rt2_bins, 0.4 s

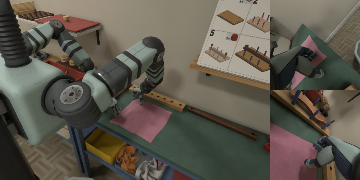R 543 -110 31, 0 -2 -100, 42 91 -2, 49, tips 13 9 104, 18 70 105, 3 70 105, -10 70 102. L 368 -49 33, -1 0 -100, -3 100 0, 49, tips 13 -8 104, 18 -70 105, 3 -70 105, -11 -70 102. Base. Camera -161 -537 694, 69 44 -58, 55 -84 2

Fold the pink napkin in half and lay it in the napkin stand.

0 135 110 128 130 128 155 101 128 128 128 128 128 128 128 128 128 128 128 128 128 96 129 128 129 124 102 128 128 128 128 128 128 128 128 128 128 128 128 128 128 128
